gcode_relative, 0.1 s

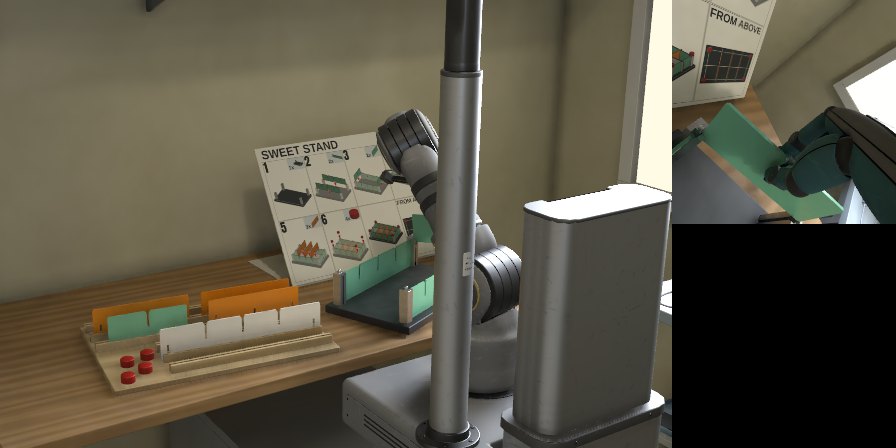R 526 -285 971, -4 -9 -100, 38 -92 7, 0, tips 13 32 104, 17 43 106, 4 43 105. Base. Camera -1020 942 1597, 81 -50 -30, -53 -85 0

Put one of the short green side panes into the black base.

G91 G1 X-0.8 Y-0.6 Z-2.7 A0.6 B-1.3 C0.0 S0.0
